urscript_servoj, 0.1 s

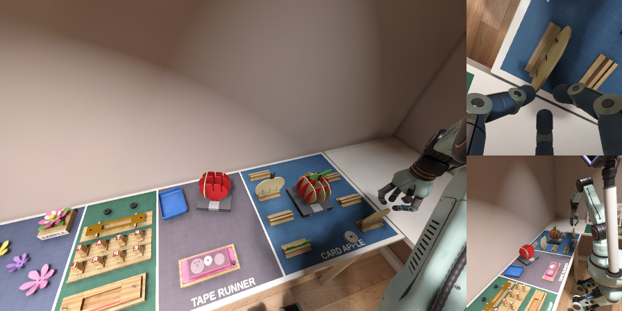R joints 59 27 97 12 51 -66, 252 -438 135, 1 -1 -100, 100 1 1, 22, tips 0 -19 146, 16 10 146, -16 10 146. Torso joints 216. Base. Camera 55 187 689, 71 -20 -68, -28 -96 0
servoj([1.0294, 0.4645, 1.7002, 0.2009, 0.8852, -1.1553])
rq_move(216)
set_thumb([0.000, -0.019, 0.146])
set_index([0.016, 0.010, 0.146])
set_middle([-0.016, 0.010, 0.146])
set_torso([0.216])
set_base([0.000, 0.000, 0.0000])

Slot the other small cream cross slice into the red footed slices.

servoj([1.0280, 0.4658, 1.7041, 0.2002, 0.8784, -1.1554])
set_index([0.016, 0.009, 0.147])
